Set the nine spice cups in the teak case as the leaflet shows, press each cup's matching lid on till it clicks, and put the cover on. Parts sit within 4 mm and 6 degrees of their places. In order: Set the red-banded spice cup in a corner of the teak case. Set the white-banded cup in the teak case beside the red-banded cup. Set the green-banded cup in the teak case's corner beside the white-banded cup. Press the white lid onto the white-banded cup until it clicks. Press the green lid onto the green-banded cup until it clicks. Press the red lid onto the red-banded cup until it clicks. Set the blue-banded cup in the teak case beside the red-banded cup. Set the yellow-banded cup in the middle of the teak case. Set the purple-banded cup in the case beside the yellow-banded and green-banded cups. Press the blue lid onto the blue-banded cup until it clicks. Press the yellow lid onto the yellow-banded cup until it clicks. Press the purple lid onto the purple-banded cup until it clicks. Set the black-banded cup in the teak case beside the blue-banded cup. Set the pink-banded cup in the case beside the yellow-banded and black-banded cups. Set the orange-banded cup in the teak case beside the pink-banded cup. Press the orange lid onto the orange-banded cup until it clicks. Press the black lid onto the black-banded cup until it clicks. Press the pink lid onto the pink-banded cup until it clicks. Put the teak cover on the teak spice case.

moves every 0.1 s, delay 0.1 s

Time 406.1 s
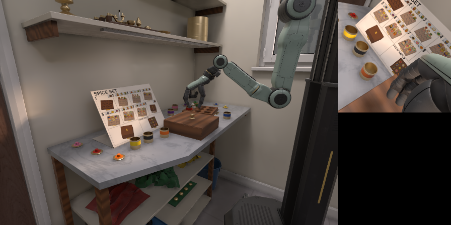C515 R533556495500600500402500522032t520531649i531582650m508581650r487548580e635543477

B535500522
R497502500 B544501527
B551501531
B554502532
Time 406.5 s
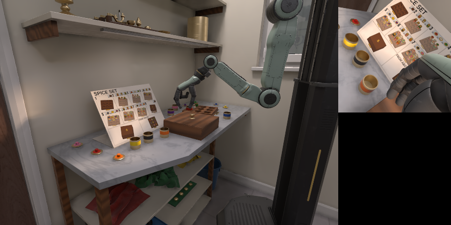C515 R517556491500600500401500516032t520531649i531582650m508581650r487548580e621543479

B555502532
B552501529
B547501525
B539501523
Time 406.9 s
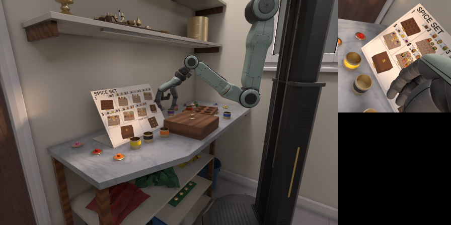C515 R493556483501600500400501507032t520531649i531582650m508581650r487548580e597543481

B529501517
B517500509
hold
R503498501
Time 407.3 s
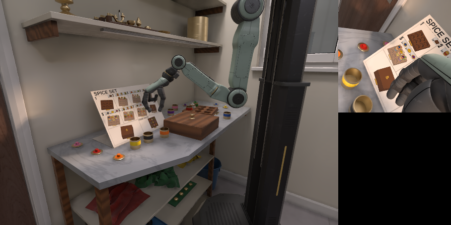C515 R479557477501600500400501501032t520531649i531582650m508581650r487548580e583543481

hold
hold
hold
hold
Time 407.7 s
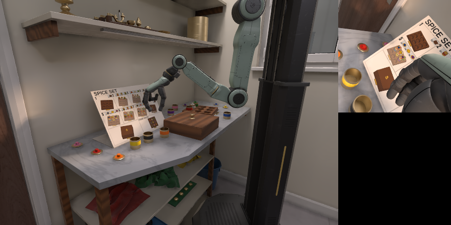C515 R480556478500600500400500501032t520531649i531582650m508581650r487548580e583543481

hold
hold
hold
hold
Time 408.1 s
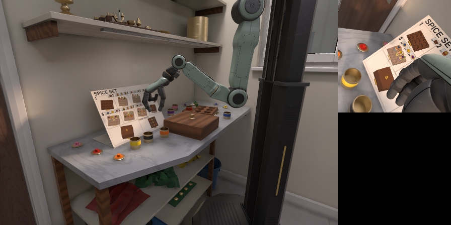C515 R480556478500600500400500502032t520531649i531582650m508581650r487548580e583543481

R499499500e495507500
R500499500e492512500
Re490515500
Re488516500
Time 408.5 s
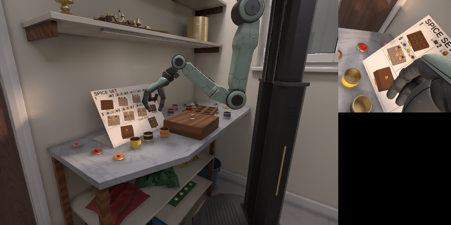C515 R480556478500600500400500502032t520531649i531582650m508581650r487548580e582545481

Re486518500
Re485518500
Re484517500
Re485516500
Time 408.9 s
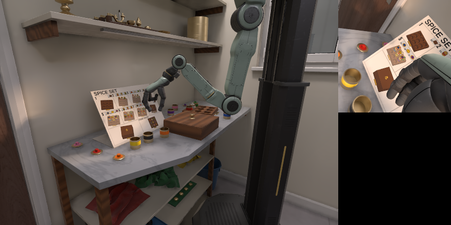C515 R480556478500600500400500502032t520531649i531582650m508581650r487548580e576553481

R500500500e486514500
Re489511500
Re492508500
R500501500
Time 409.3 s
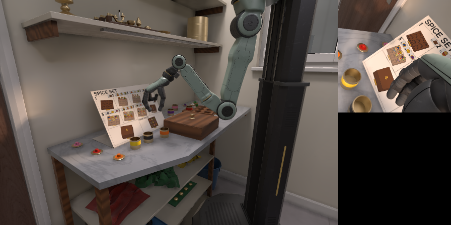C515 R480556478500600500400500502032t520531649i531582650m508581650r487548580e571559481

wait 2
R500500500
hold
R500500500
R497498498
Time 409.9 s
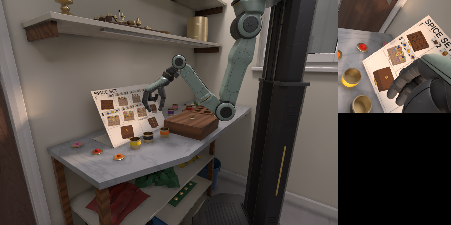C515 R480556478501600500400501502032t520531649i531582650m508581650r487548580e570560481

R491493495500498500500
R481490489500497500500
R468489481500496500500
R458491475500496500500
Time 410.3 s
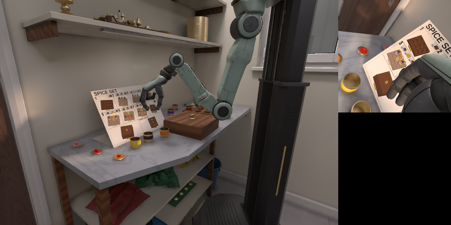C515 R475554475500600500400500499032t520531649i531582650m508581650r487548580e564559481

R453493472500496500500
R451494471500495501500
R451496471499495501500
R451501471499495501500
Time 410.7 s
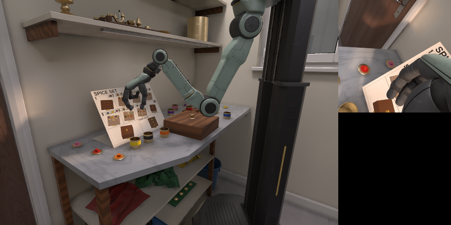C515 R455550464501600501400501492032t520531649i531582650m508581650r487548580e546552477

R451508471500495502500
R453517472500495502500
R456525474499496501500
R460532476499496502500
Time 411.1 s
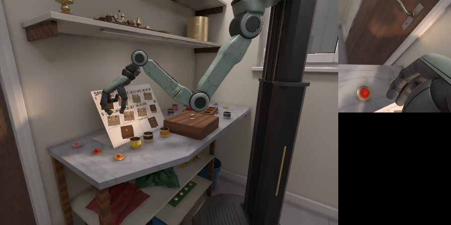C515 R434554451502600501401502485032t520531649i531582650m508581650r487548580e532544472

R463539479499496502500
R470544483499497502500
R479545487500498502500
R487542492
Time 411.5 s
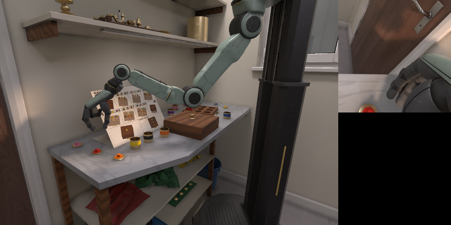C515 R418570442502600500402502479032t520531649i531582650m508581650r487548580e525539468

R494533497499499502500
R499522500
R500510502
R500503501
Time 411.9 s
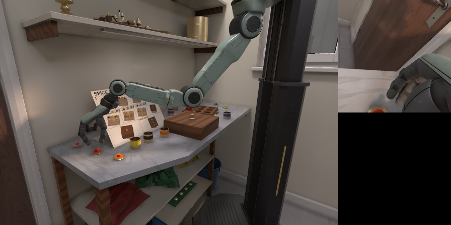C515 R414584439501600500403501477032t520531649i531582650m508581650r487548580e525539468

hold
hold
R501507500t500503500i500497500m500497500
R501515500t500505500i500495500m500495500
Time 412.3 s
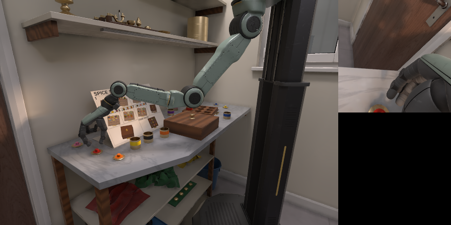C515 R414585440500600500403500477032t520531649i531582650m508581650r487548580e526540468

R501518500
R500515500t499504500i500495500m500495500
R500512500t499504500i500495500m500495500
R500508500t500504500i500495500m500495500
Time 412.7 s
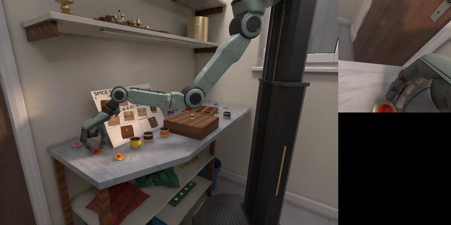C515 R414591440501600500403501477022t520536649i531577650m508576650r487548580e526540468

Rt500504500i500495500m500495500
R501502501t500505500i500495500m500495500
Rt500505500i500495500m500495500
R500500500t500506500i500495500m500495500
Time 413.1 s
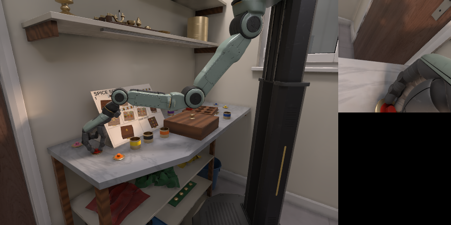C515 R414593440501600500403500477013t519539649i531570650m508570650r487548580e526540468

R500490500t500504500i500495500m500500499
R500476500501501501500t500501499i500494500m500500499
R500458500501503501500t500506498i499498499m500497499r500500499
R501448502500504500500t501511497i498497498m500494499r500500497
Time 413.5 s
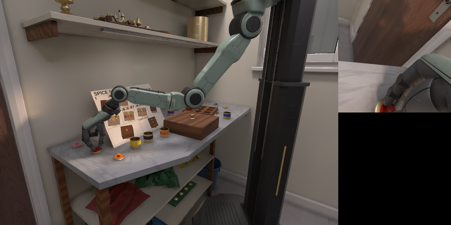C515 R414588440500600500402500478008t519540650i532566651m508569650r487548580e526540468

R507448510500505499500t502515496i498497498m500493498r500500496
R515455521500507499500i499495498
R524464534500509499500m499494497r500500496
R531473544500510499500
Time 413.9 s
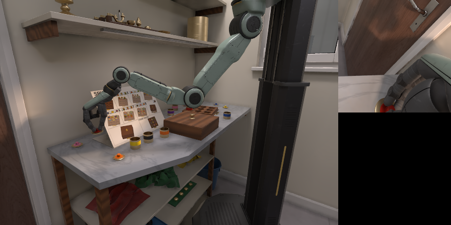C515 R417567444499600500401499486006t519542649i531567650m509568650r487548576e526540469

R535481548500511499500r500500497
R537487551500511499500t501512496r500501497
R538492552501511498500
R538494552501511498500r500501497
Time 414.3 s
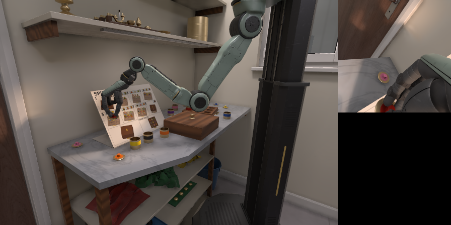C515 R432557464499600499400499502006t520543649i531567650m508567650r487549572e535547476

R537494552500511499500
R537495552500511499500i498494498m500494497r500501497
R538496552501511498500
R538497552501512498500
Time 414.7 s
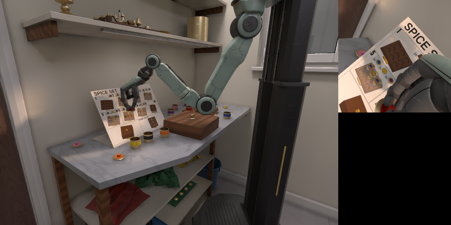C515 R449555487499600499402499519006t520543649i531567650m508567650r487550569e546553483

R538498552501512499500r499501499
R538498552501512499500
R538498552501512499500
R538499552500513499500
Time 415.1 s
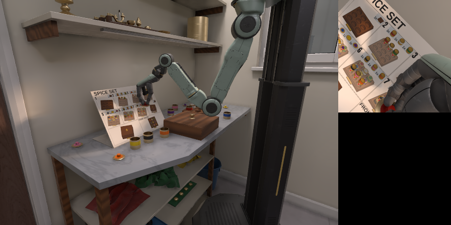C515 R466553509499600500407499536006t520542649i531567650m508567650r486551567e556556488

R537500552500513498500
R537500552501513498500
R538501552501512499500
R538501552501512499500
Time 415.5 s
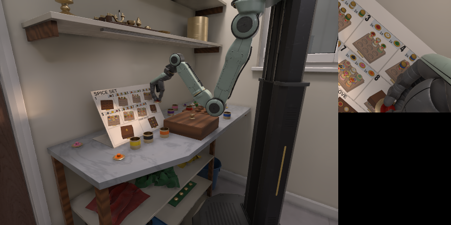C515 R485553534500600499416500555006t520542649i531567650m508567650r486551567e565558494

R538501552501512499500
R538501552501512499500
R538501552501512499500
R538501553501512499500
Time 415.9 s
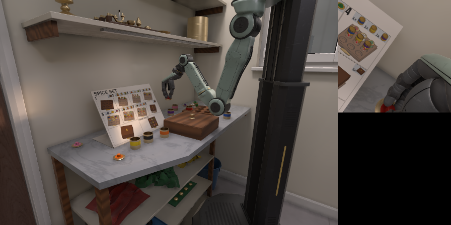C515 R500553554499600499426500567006t520542649i531567650m508567650r486551567e569558498

R538501553501512499500
R537501552501511499500
R537503552501511499500
R538506552501512500500
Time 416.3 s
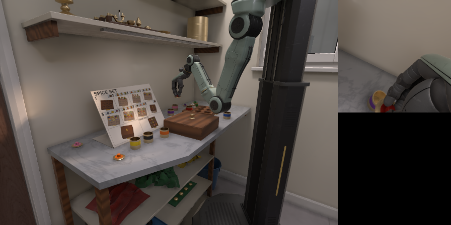C515 R516554577500600499438500579006t520542649i531567650m508567650r486551567e572557505

R538511551501512500500t500511497
R536518548501512499500
R530528541501512499500
R523536532501511499500
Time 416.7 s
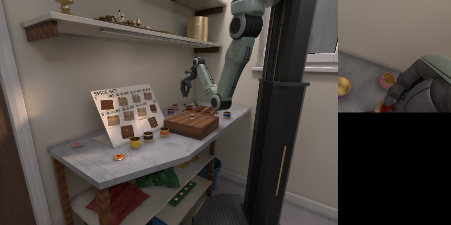C515 R534560601500600499455501589006t519542649i531566650m508567650r486551567e576556513

R514535519501508499500
R507528508502505500500
R502516503
hold
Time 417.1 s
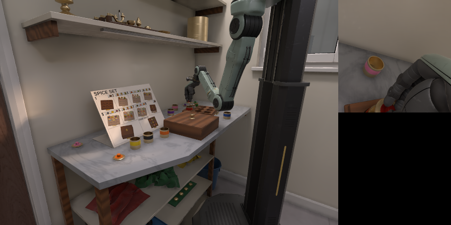C515 R539573608500600499464501593006t519542649i531566650m508567650r486551567e578557510

hold
Rt500508498i499496499m500495498
R500501500
R501504499500500502500i499496498
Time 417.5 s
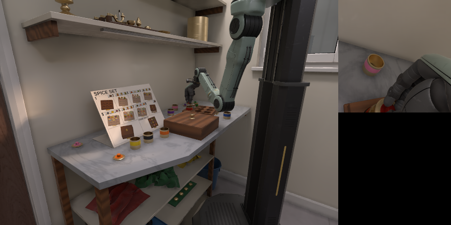C515 R540574608500600500465500594006t519542649i531566650m508567650r486551567e578557509

R501508499499500504500
R501510500
R500511500500500501500
R500509500
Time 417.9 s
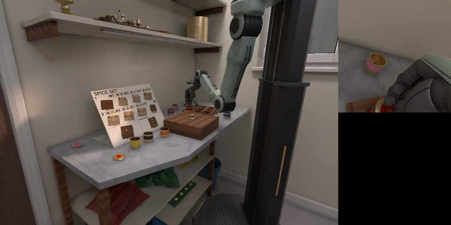C515 R540578608496600499465499593006t519541649i531566650m508567650r486551567e579558508

R500507500
R500506500
R500506500
R500508500t501510497
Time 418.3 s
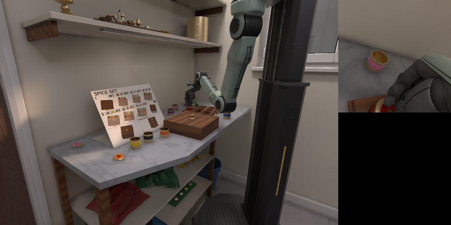C515 R540580608496600500465499593006t519541649i531566650m508567650r486551567e580558506

R500510500t501511497m499494498
Rt501512497i499496499
Rt501513496m499495498
Ri499495498m500495498
hold
